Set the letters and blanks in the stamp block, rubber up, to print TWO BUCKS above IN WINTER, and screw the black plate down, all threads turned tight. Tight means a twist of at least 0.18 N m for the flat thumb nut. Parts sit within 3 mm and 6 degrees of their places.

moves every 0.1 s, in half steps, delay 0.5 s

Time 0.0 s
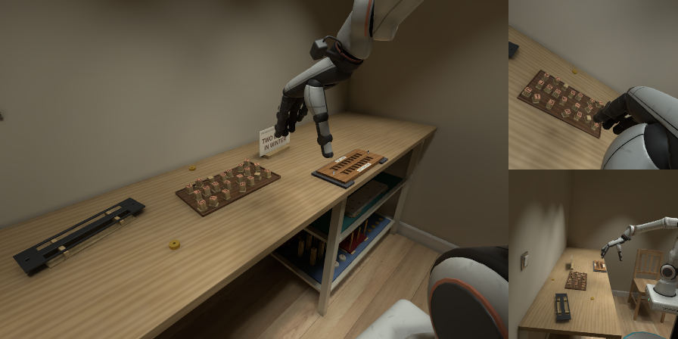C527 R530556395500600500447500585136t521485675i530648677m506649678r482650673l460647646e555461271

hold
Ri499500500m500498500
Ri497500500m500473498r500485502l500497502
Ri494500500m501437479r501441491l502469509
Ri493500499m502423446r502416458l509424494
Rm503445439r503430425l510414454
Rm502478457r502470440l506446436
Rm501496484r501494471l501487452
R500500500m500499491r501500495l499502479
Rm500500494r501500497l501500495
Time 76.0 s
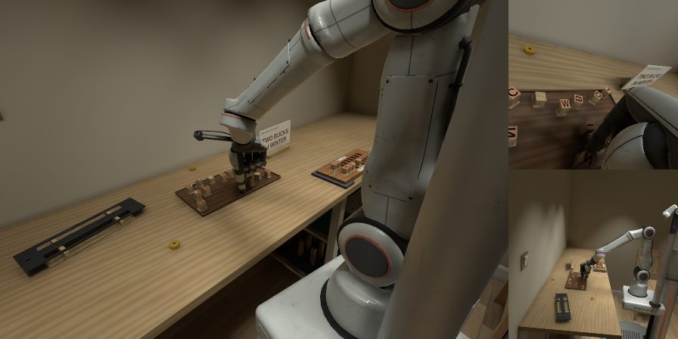C527 R491607433500600499509501600006t521546677i523585679m509562605r486557594l470556585e551487335

R503488499i501492498m500500496r500501496
R506474500m500500496r500501496l500501497
R521458507500496500500t501512497i502489497m500500496r499501496l500501497
R541450515500492500500t501511497m500500496r499501496l500501497
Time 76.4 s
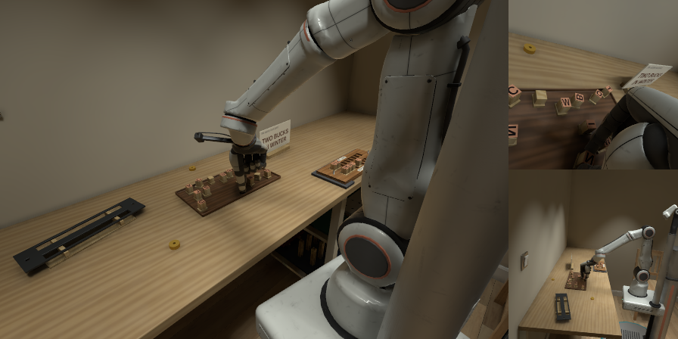C527 R491608433500600499509501600004t522547676i523582678m509562600r486557589l470556580e550487335

R569450521500486500500t500509498i501491497m500500496r499501497l500501497
R588458527500482500500t501508498i501492497m500501496r500501497
R592474529500482500500t501507498i501493497r500502498l500501498
R588492527500482500500i501494498m500501498
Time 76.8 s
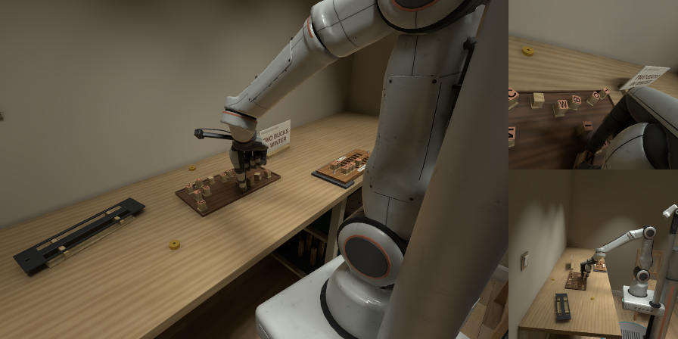C527 R492605433500600499509501600004t522547676i523582678m509562595r486558584l470557576e552487334

R576500524502482501500t501509498i501493498r499502499
R571500522503484499500t501512497i501489497
R569498521501486498500t501513496i501487495
R567500521500486500500i502486496
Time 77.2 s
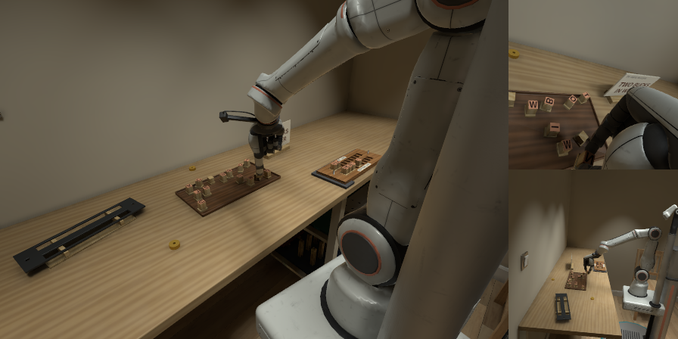C527 R510594439499600499496501600005t521546676i523582678m509563590r486559580l469559573e558487322

R569498521503484499500t501511497i502488496
R569498521503484499500t501512497
R573500523503484499500t501510497
R578502526501484498500i501490497
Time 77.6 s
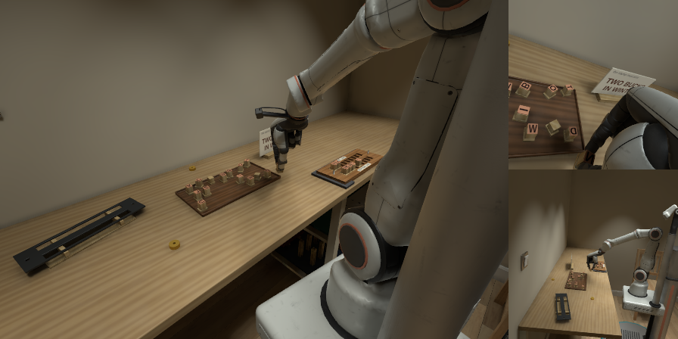C527 R524594444499600500485500599004t522547676i523583678m510564589r485561579l469559572e557488320

R582500527501482498500
R592500529500480500500
R597500530500480500500t501510498
R601500533501478498500
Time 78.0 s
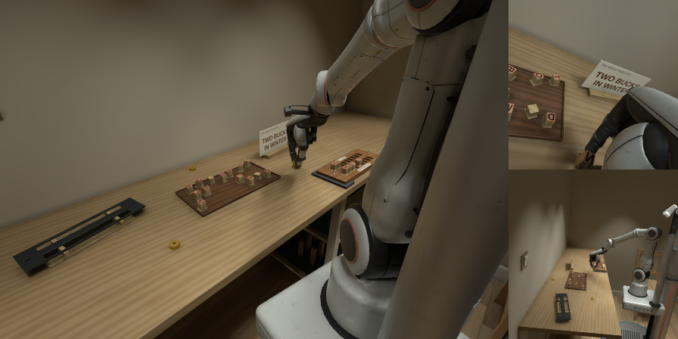C527 R541594449499600500472499596004t521547676i523582678m510564589r485561579l469559572e554487325

R601500533501478498500
R597500530501480498500t501508498i501491498
R597502530501480498500t501507498i501493498
R595508530501480498500t501506498i501494498
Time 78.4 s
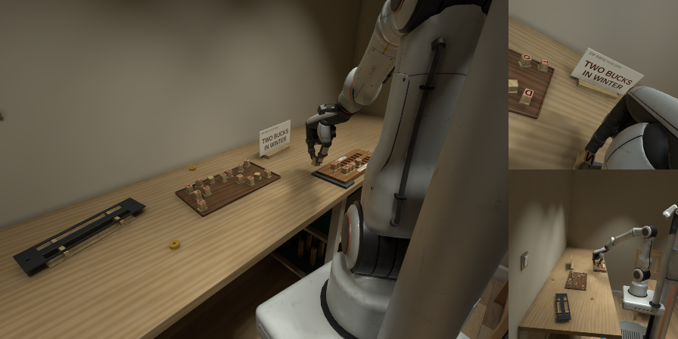C527 R561594456498600500459499591005t521547676i522582678m510564589r485561579l469559572e556487337

R580512525500482500500t501504499i501495498m500500501r500500501l501500501
R557512518500488500500t501503499i501497499m500499503r500499502l501499502
R532508510501494498500t501506499i501495499m500499504r500499503l501499503
R511502504t501509498i501492498m500500502r500500501l501499501
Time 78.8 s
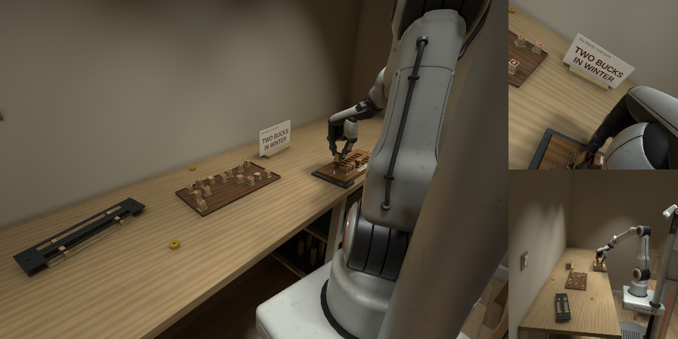C527 R583594463499600501444499583005t521547676i522582678m510564589r485561579l469559572e565490353

Ri501491497m500501499r500501499l500500499
Rt500507498i501492497r500501498l500501498
Rt500505499i501494498
Rl501500500
